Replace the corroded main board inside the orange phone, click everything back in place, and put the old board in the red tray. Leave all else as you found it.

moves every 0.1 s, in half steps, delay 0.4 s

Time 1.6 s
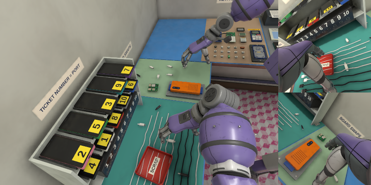C545 R551641431500600500400500505096t515488623i521606624m504606625r487607622e632549418 L514642333500600500600500495096t515512623i521394624m504394625r487393622e533599256

hold
B499498498
B496492493
B492485485
B488478478
B485472472
B483468468
B482466466
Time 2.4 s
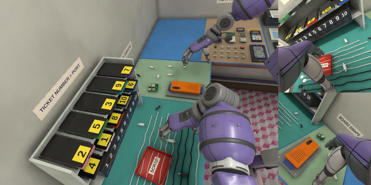C545 R553641434500600500400500507096t515488623i521606624m504606625r487607622e634549419 L515642336500600500600500494096t515512623i521394624m504394625r487393622e533599258

B482466467
B483468469
B486473472
B489479478
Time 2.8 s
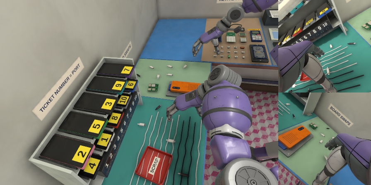C545 R570641452500600500401500515096t515488623i521606624m504606625r487607622e648549429 L525642358500600500599500485096t515512623i521394624m504394625r487393622e536599276

B492486485
B496493493
hold
hold
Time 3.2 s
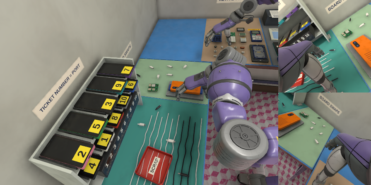C545 R590642469500600500403500523096t515488623i521606624m504606625r487607622e666549440 L537641380500600500597500477096t515512623i521394624m504394625r487393622e541599298

hold
hold
hold
hold
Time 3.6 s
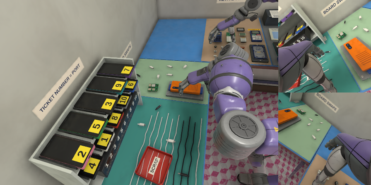C545 R595641472500600500403500525096t515488623i521606624m504606625r487607622e672549443 L539642384500600500597500475096t515512623i521394624m504394625r487393622e543599305

R496500499500500502500
R492500500499498504500
R486502499498498508500
R480502499497498512500e505516514
R473502499496496516500e504520517
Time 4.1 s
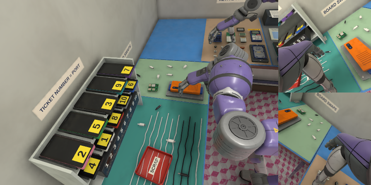C545 R595641472500600500403500525096t515488623i521606624m504606625r487607622e672549442 L539642384500600500597500475096t515512623i521394624m504394625r487393622e543599304

R467502500498496518500e505528522
R462502503497498522500e508534527
R458502504496498524500e509542531
R453502505498498524500e506548533
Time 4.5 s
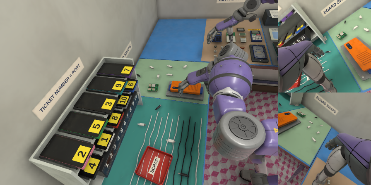C545 R592642472495600499403495524096t515488623i521606624m504606625r487607622e673552444 L539642384500600500597500475096t515512623i521394624m504394625r487393622e543599304

R451504506500500525500e504552534
R450508510498504522500
R450512512498506522500
R448520512499506518500
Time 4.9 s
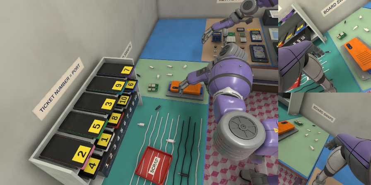C545 R583642472480598496404482522096t515488623i521606624m504606625r487607622e674558450 L539641384500600500597500475096t515512623i521394624m504394625r487393622e543599304

R449526508499506514500e489572534
R450532502498506510500e483576533
R448542493497506505500e479584534
R446550484497502497500e469582531
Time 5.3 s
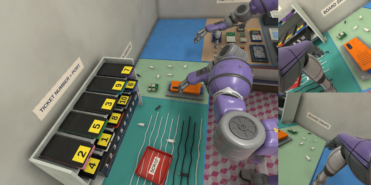C545 R572643474464593495409466524096t515488623i521606624m504606625r487607622e674570457 L539642384500600500597500475096t515512623i521394624m504394625r487393622e543599304

R451552473496496491500e461574525
R452554461495490488500e460572521
R455554451496484484500e452572519
R455552443499478481500
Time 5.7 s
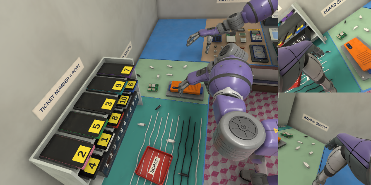C545 R562650474457590495413460529096t515488623i521606624m504606625r487607622e670585464 L539641384500600500597500475096t515512623i521394624m504394625r487393622e543599304

R458544438503470478500
R461542432508462477500e437558505
R464532429509454480500e432544501
R467520428511448482500e428534498
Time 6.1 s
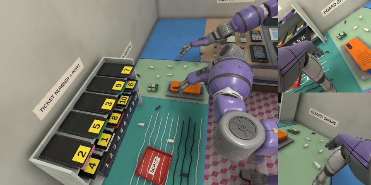C545 R552661467466593490408469525096t515488623i521606624m504606625r487607622e661601469 L539642384500600500597500475096t515512623i521394624m504394625r487393622e543599304

R473512427513442483500e429530495
R477502428512438486500e428522492
R480492431511436490500e426512490
R484486434512434495500e433510487
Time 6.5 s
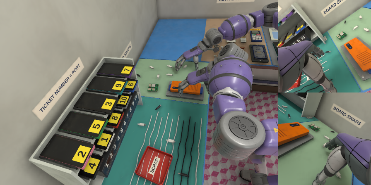C545 R544670453484598487401484499096t515488623i521606624m504606625r487607622e648613470 L539642384500600500597500475096t515512623i521394624m504394625r487393622e543599304

R487480429509432496500e432504485
R491476419505432497500i506510498m503504500e434500483
R495472404502432499500i509517496m506511499e435500481
R500496492502500500500t500503501i510523495m508515498r503498499 B500500500
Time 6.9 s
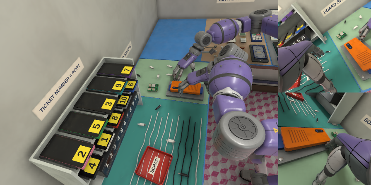C545 R540671439499600492410495458096t515488623i520604625m501603626r487607622e634617468 L539642384500600500597500475096t515512623i521394624m504394625r487393622e543599305

Ri512531493m511522497r506504498
Ri512535492m511525497r505505498 B500500500
R504504493493512502500i514539490m512528496r506506498
Ri515541488m513530495r506506498
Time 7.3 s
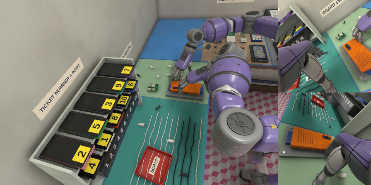C545 R537667437502600501429502430081t515488623i512581628m495587627r481600623e624616467 L539642386500600499597500475096t515512623i521394624m504394625r487393622e542599305

Ri515541485m512527494r504502499
R492498475t500504500i507519493m504506498r500496501
R495498480t500505502i502509498m501500500r499493501
R501498490t500521503i499497500m499493501
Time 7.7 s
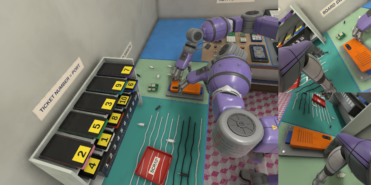C545 R538667438502600501425502434083t515491624i517586628m501593626r486603622e625616467 L539642385500600500597500475096t515512623i521394624m504394625r487393622e542599305

R507498504t501537501i499487500m499489501
R510498517t502542497i500483499m500488500
R509486523t502526495i500487499
R505472514t499469498i501518497m500507499
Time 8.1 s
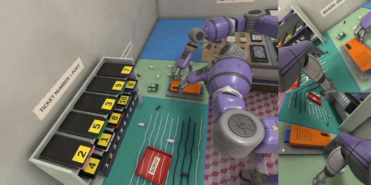C545 R538668439501600500423501437087t515494625i521592628m505600625r488601621e627616468 L539642385500600500597500475096t515512623i521394624m504394625r487393622e543599305

R501464496500494500500i501522498m500510500
R497466479500488500500
R493478453500474502500
R489494427500460502500t500496500
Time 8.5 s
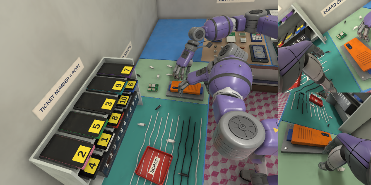C545 R540666441501600499425500434029t517537624i520575627m504587625r488598622e628615468 L539642384500600500597500475096t515512623i521394624m504394625r487393622e542599305

R488502408498448501500
R488500408497448503500
R489500427497458503500e450508479
R494500451500472502500
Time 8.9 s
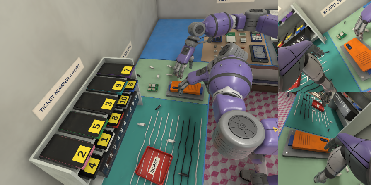C545 R539660437500600499431500428084t515498624i521597625m504597625r488598622e626614468 L539642384500600500597500475096t515512623i521394624m504394625r487393622e542599305

R498500477500488500500
hold
hold
hold
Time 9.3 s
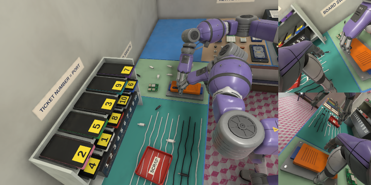C545 R537660419499600497460497408086t515496625i521597625m504597625r488598622e615618463 L539642384500600500597500475096t515512623i521394624m504394625r487393622e542599305

R499512504502496500500
R499524506502494499500
R501532504502494499500
R501532504502496499500
R500528502
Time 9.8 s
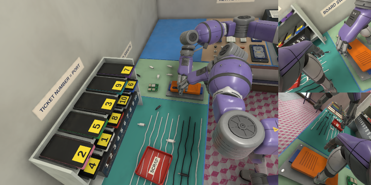C545 R537660417499600497465497406086t515496625i521597625m504597625r488598622e612618462 L539642384500600500597500475096t515512623i521394624m504394625r487393622e542599305

R500522502
hold
hold
R500500500
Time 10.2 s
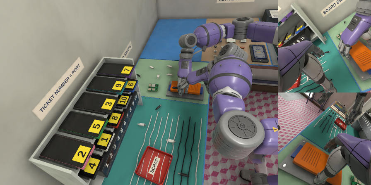C545 R537665418500600499469499405086t515496625i521597625m504597625r488598622e612620461 L539642384500600500597500475096t515512623i521394624m504394625r487393622e542599305

hold
Rt500502500i500497500m500498500r500497500
Rt500504500i500495500m500495500r500495500
R500502500i500495500r500495500
Rt500503500i500495500m500495500r500495500
Rt500503500i500495500m500495500r500495500
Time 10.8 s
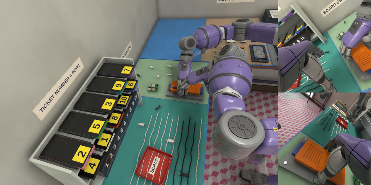C545 R537668418500600499469500405086t515496625i521597625m504597625r488598622e611621461 L539642384500600500597500475096t515512623i521394624m504394625r487393622e542599305

Rt500503500i500495500m500495500r500495500
Rt500503500i500495500m500495500r500495500
Rt500503500i500500501m500500499r500495500
Rt500503500i500501500m500501500r499500500
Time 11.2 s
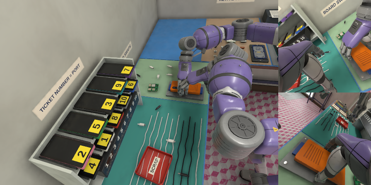C545 R537668418500600499469500405077t515500625i521591625m504592625r488593621e611621461 L539642384500600500597500475096t515512623i521394624m504394625r487393622e542599305

Rt500516500i500489500m500495500r500498500
Rt502534496i500478498m500488499r500495500
Rt503548489i499470495m500484497r501492500
Rr500492500
Rt504548488i499470495m500484497r500492500
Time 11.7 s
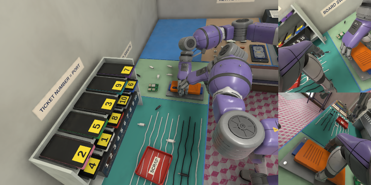C545 R537668418500600499469499405070t515504625i521588626m504588625r488587622e611621461 L539642384500600500597500475096t515512623i521394624m504394625r487393622e542599305

hold
R500500500500500500500
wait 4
R500494500 L504494484
R500486500 L511484464
R500480500 L518472438
R500474500 L522466427e502480435
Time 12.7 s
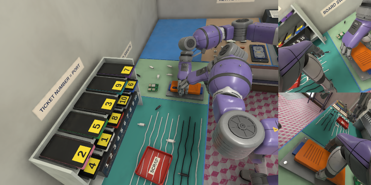C545 R537668418500600500470500405064t515507625i521586625m504586625r487587622e611621461 L539642384500600500597500475096t515512623i521394624m504394625r487393622e542599305

R502476500t501548487r501492499 L519472433e507466440
R501472504 L512480453e508462452
R507478520 L506490477e506474477
R518488542
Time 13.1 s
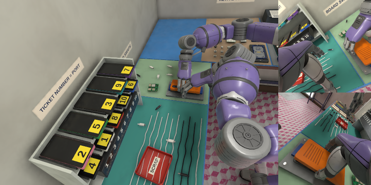C545 R537666418500600500470500405064t517507625i520586625m503586625r487586622e611620461 L542638375500600500597500475096t515512623i521394624m504394625r487393622e542598299

R533496572t499548488
R542498593e554484524
R547500601 L500498500
R544504594
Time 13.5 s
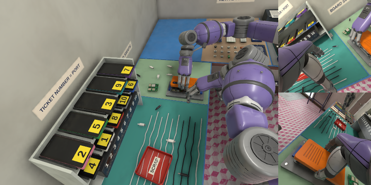C545 R538661420500600500469500405064t517506625i520586625m503586625r487585622e612618462 L544634367500600500597500475096t515512623i521394624m504394625r487393622e544591289

R533520572 L500500500
R521538547
R511554521
R502558507
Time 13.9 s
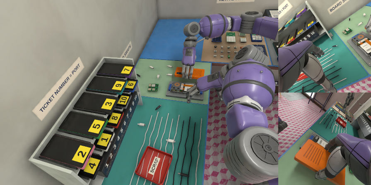C545 R546661439500600499469499405064t516506625i520586625m503586625r487586622e622616466 L544634367500600500597500475096t515512623i521394624m504394625r487393622e544591289

R500544500
R500526500
R500510500
hold
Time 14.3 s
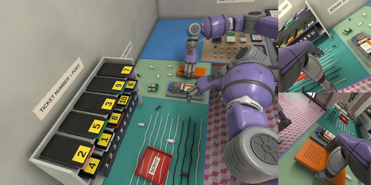C545 R550669447500600499469499405064t516506625i520586625m503586625r487586622e627617467 L544634367500600500597500475096t515512623i521394624m504394625r487393622e544591289

Rt499548488m501485498
hold
Rt499538493i500478497m501489498r501494500
R500504500t499513500i500492500m500496500r500498500
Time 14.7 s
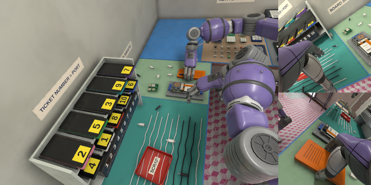C545 R550674447500600499469499405064t516506625i520586625m503586625r487586621e626619467 L544634367500600500597500475096t515512623i521394624m504394625r487393622e544591289

R500502500t500499500i500501500m500501500r500501500
Rt500499500i500502500
R500500500t501500500i500503500m500503500r500502500
R500490500t500499500i500503500m500503500r500503500
R500476500t500496499i500505500m500506500r500506500
R500456500t500491499i500510500m500511500r500510500
R500446500t500493500i500509500r500509500e503476505
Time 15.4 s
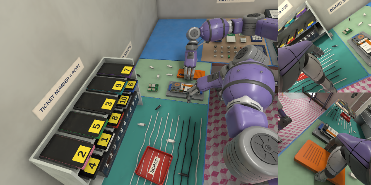C545 R550674448500600499469499405069t516503625i520587625m504587625r487587622e626619467 L544634367500600500597500475096t515512623i521394624m504394625r487393622e544591289

R500448500t499497500i500504500m500504500r500504500
R500462500i500499500
R500480500
Rt500501500
